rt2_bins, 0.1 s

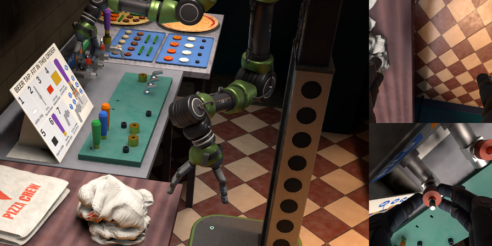R 699 -170 150, -1 -1 -100, -57 -82 1, 17, tips 0 -17 145, 12 17 147, -12 17 146. L 183 516 102, 10 17 -98, -100 -1 -10, 126, tips 0 75 145, 12 -74 147, -12 -74 147. Base. Camera 107 1697 994, 9 -86 -50, -99 -14 6

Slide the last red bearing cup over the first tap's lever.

0 128 128 125 128 128 128 250 128 128 128 128 128 128 128 128 128 128 128 128 128 128 128 0 128 128 128 128 128 128 128 128 128 128 128 128
